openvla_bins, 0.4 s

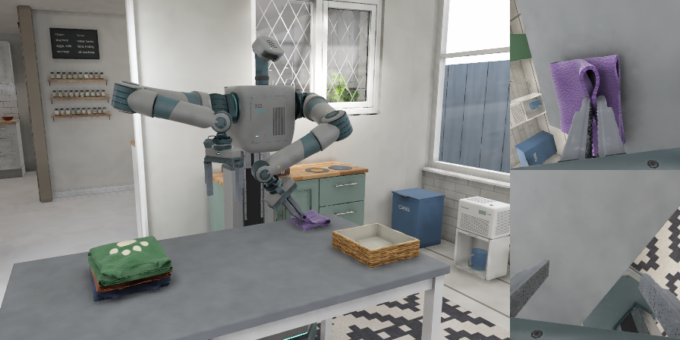R -110 88 1443, 2 98 19, -79 -10 60, 128. L 181 185 1597, 60 69 40, -69 70 -18, 7. Base. Camera 517, -1 -98 -19

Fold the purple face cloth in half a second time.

128 128 128 128 128 128 255 132 123 129 128 128 128 51 128 128 128
